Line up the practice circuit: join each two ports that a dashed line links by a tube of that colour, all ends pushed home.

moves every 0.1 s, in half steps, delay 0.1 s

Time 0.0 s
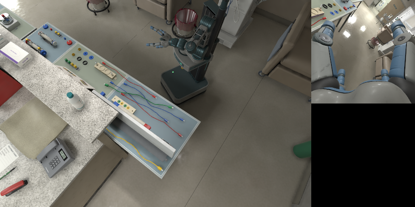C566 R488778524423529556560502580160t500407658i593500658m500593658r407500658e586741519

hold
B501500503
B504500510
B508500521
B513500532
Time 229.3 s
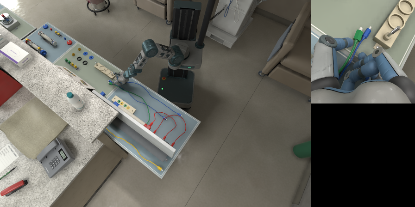C566 R398853468436575513557536574022t500455657i483500625m500496645r523500595e479745468

R463516510500488500500
R464518512500490500500
R473524509500492500500
R484526504
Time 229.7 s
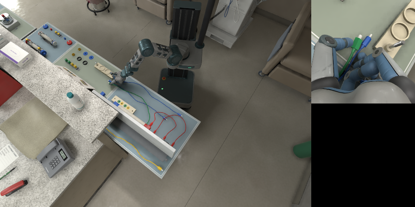C566 R390857471435576508551536578022t500455657i483500625m500496645r523500595e473748472

R494524500
R497516500500498500500
R500510503
hold
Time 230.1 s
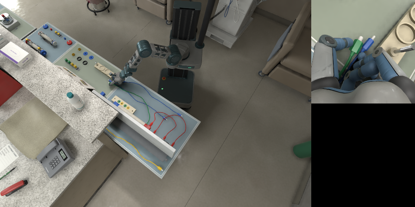C566 R388861471435576507549535579022t500455657i483500625m500496644r523500595e469752473

hold
hold
hold
Rt500501501
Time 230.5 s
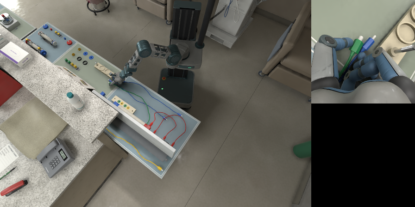C566 R388862471435576506549535580022t500454657i483500625m500495644r523500595e469752473

Rt500517502
Rt500516503
hold
R501504501t500510499m500491493
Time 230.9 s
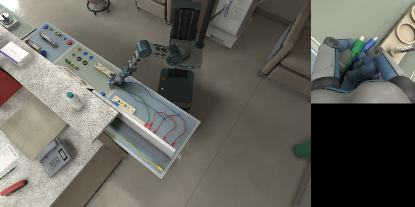C566 R388861471435575506549536580017t500460661i483500625m500496645r523500595e469752473

Rm500487489
Rm500485487
Rm500485486
Rm500488489
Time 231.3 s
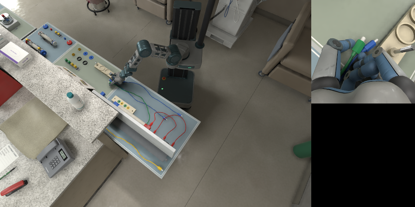C566 R388861471435575506549536580016t500461662i483500625m500495644r523500595e469752473

Rm500493494
Rm500495496
hold
Rm500491493
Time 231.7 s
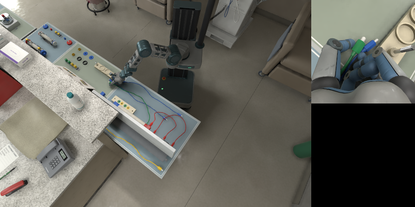C566 R388861471435575506549536580016t500461662i483500624m500496644r523500595e469752473

Rm500487490
Rt500520496m500486489
Rt500522498m500486488
Rt500521498m500485486
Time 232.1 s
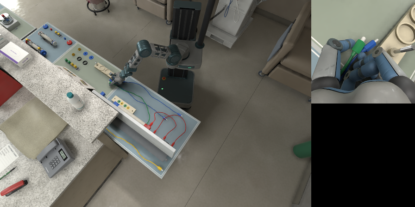C566 R388861471435575506549536580015t500461662i483500624m500495644r523500595e469752473

hold
hold
hold
hold
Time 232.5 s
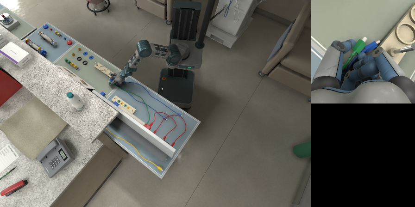C566 R388861471434575506549536580013t500463665i483500624m500495644r523500595e469752473

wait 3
R500490500
R501474499
R502454493500500500500
R503442489m500485486
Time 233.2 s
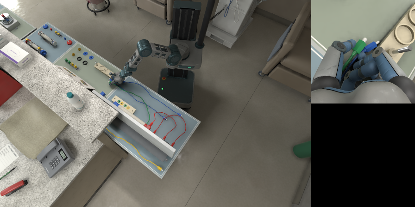C566 R388859471435576506549535580013t500464665i483500625m500496645r523500595e470750473

R506440483
R509448480
R508468485
hold
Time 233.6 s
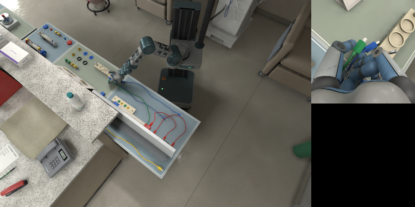C566 R389847468435576506549536580013t500464665i483500625m500496645r523500595e477743473

hold
hold
hold
hold
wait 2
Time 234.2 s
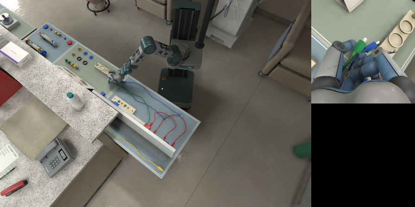C566 R390846467435576506549536580013t500464665i483500625m500496645r523500595e478742472

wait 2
R496506490
R491516481
R487530474
R488542476500498500500
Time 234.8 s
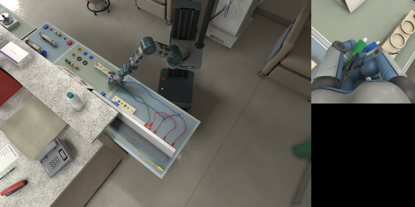C566 R389847465435576506549536580013t500464665i483500625m500496645r523500595e477744471

R493546484
R496544493
R499534499
R500526500
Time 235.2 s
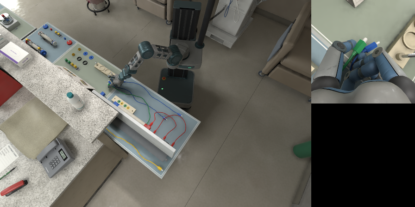C566 R387856462435576506548536580013t500464665i483500625m500496645r523500595e472751468

hold
hold
R501500501
hold
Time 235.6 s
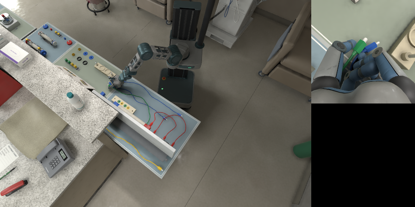C566 R387860462435576506548536580013t500464665i483500625m500496645r523500595e471753467

hold
hold
Rt500485498m500492494
Rt500488496m500488490
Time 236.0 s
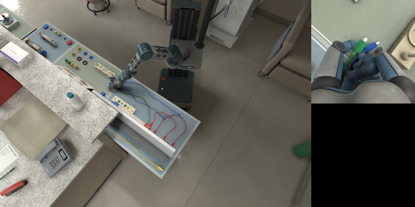C566 R387860462435576506548536580013t500464665i483500625m500496645r523500595e471753468

Rt500489495m500490492
Rt500486495m500495495
Rt500492498m500496497
Rt500500499
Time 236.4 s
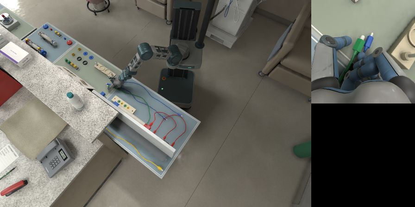C566 R387860462435576506548536580029t500447659i483500624m500495644r523500595e471753468

Rt500508499m500496497
Rt500508499
Rt500505499
hold
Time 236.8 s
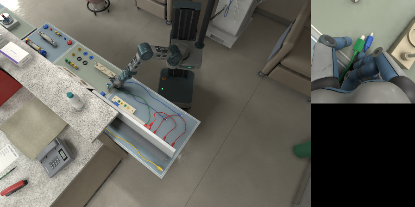C566 R387860462435576506548536580024t500453658i483500624m500495645r523500595e471753468

Rt500502499
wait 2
R501490499500506500500
R503478497500510500500
R511468495500514500500
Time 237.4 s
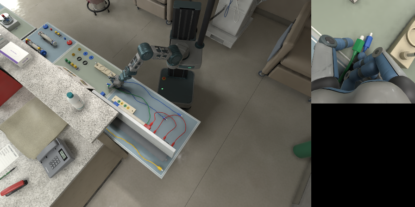C566 R387859462435576507550536579021t500455657i483500624m500495645r523500595e471753467

R524464494500514500500
R538474491500510500500
R544484491
R538494494
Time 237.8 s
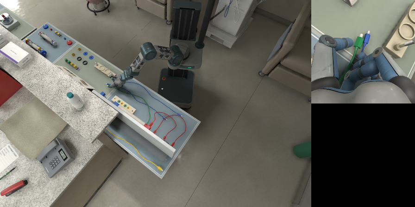C566 R393853461436576512556536574021t500455657i483500624m500495645r523500595e477749464

R527496497
R513498499
hold
R501500499
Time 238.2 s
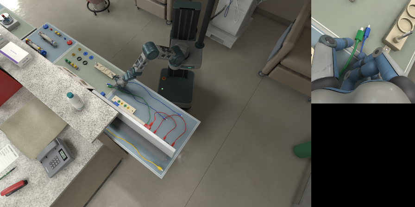C566 R398852460436575512556536574021t500455657i483500624m500495645r523500595e481746463

hold
hold
R487502510503496497500
R475502521503490494500
R467502529504486493500
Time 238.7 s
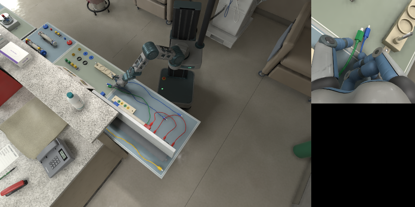C566 R396852461436576512555534576021t500455657i483500624m500495645r523500595e481746463

R465502527504484493500
R467506526504484493500
R470510526504486493500
R478516518502490496500
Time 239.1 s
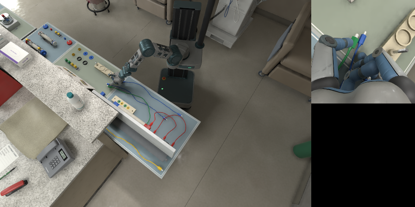C566 R389853466439579508548529583021t500455657i483500624m500495645r523500595e475746470

R491522505
R499516501500498500500
hold
hold
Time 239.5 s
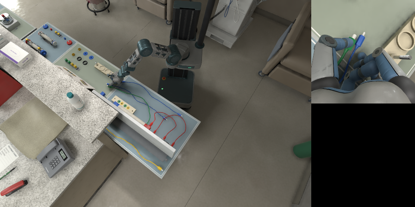C566 R387857468440580506546527585021t500455657i483500624m500495645r523500595e471749472

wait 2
R499500499
R499502499
R499506499500502500500
R500506500
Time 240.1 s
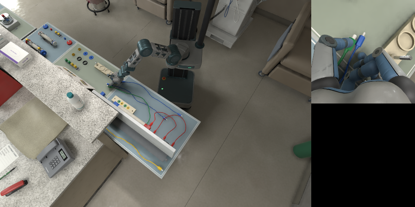C566 R387857468440580506546528584021t500455657i483500624m500495645r523500595e471749472

R500506500
R501506501t500499501
R501508501
R500500500
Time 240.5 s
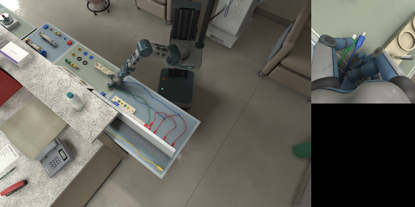C566 R387857468440579507546528584022t500454657i483500624m500495645r523500595e470750472

hold
Rt500501501
Rt500502500
Rt500502499
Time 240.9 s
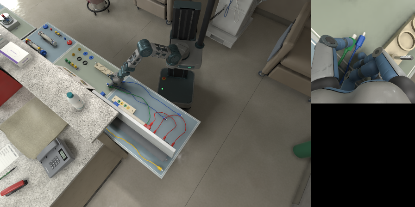C566 R387857468440580507546528584022t500455658i483500624m500495645r523500595e470749472

hold
Rt500500498
R503502500
R503502497503498500500t500499499
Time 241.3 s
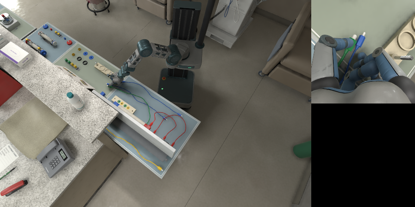C566 R387857468440580507547528584021t500456657i483500624m500495645r523500595e470750472

R504502493t500498501
R510500485t500498502
R516500476t500498503
R519500471t500500503
